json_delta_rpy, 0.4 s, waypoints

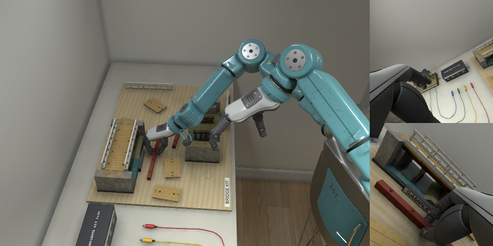R 605 -447 877, 12 -4 -99, 93 -35 13, 8, tips 15 36 124, 21 59 125, 4 59 125. L 469 -63 1291, 0 0 -100, -100 0 0, 96, tips 15 12 123, 21 -106 124, 4 -106 125. Base. Camera 742 492 1909, -19 -70 -69, -97 26 0

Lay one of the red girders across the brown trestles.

{"right": {"position": {"x": -1.2, "y": -0.7, "z": 10.9}, "grip": 0.00, "thumb": {"thumb_x": 0.8, "thumb_y": 8.7, "thumb_z": -2.1}, "index": {"index_x": -0.3, "index_y": -5.1, "index_z": -1.6}, "middle": {"middle_x": 0.1, "middle_y": -3.8, "middle_z": -1.7}}}
